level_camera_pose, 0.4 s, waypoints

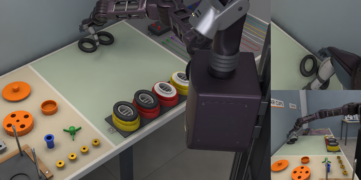R -193 999 1418, -2 100 3, -60 -3 80, 81, tips 13 -20 98, 18 98 99, 3 98 100, -11 99 97, -24 95 81. Base. Camera 1061, -1 67 74, 100 1 0
R452750605498600503440497580081t500500500i500500500m500500500r500500500l500500500 B500500500

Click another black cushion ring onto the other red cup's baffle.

R448756610498600502441497580081l499501499
